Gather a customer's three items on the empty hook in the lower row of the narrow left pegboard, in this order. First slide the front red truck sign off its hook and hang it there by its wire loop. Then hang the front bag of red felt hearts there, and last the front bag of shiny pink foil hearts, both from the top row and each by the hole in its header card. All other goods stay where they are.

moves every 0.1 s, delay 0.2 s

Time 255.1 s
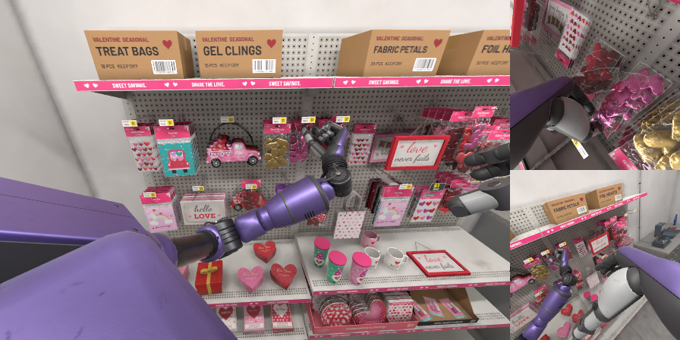C526 R589540320450565557576501565168t526481716i537682718m507683719r478684713l451681680e683551195 L562561483445458572419506441000t526434716i529406718m512421610r482425598l461426589e467632379

hold
hold
hold
hold
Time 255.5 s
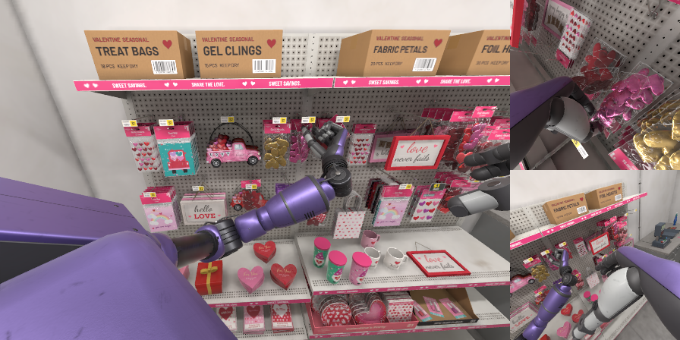C526 R589540320450565557576501565168t526481716i537682718m507683719r478684713l451681680e683551195 L562561483445458572419506441000t526434716i529406718m512421610r482425598l461426589e467632379

hold
hold
hold
hold
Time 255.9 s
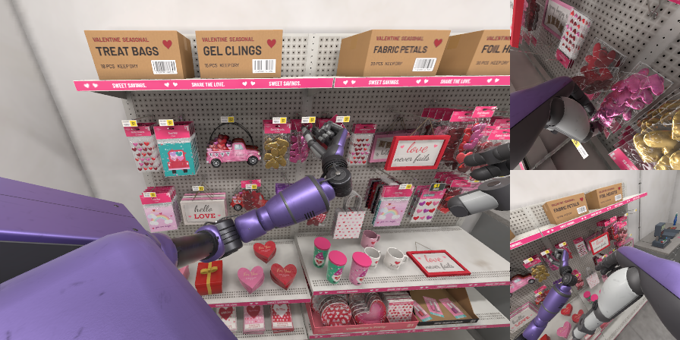C526 R589540320450565557576501565168t526481716i537682718m507683719r478684713l451681680e683551195 L562561483445458572419506441000t526434716i529406718m512421610r482425598l461426589e467632379

hold
hold
hold
hold
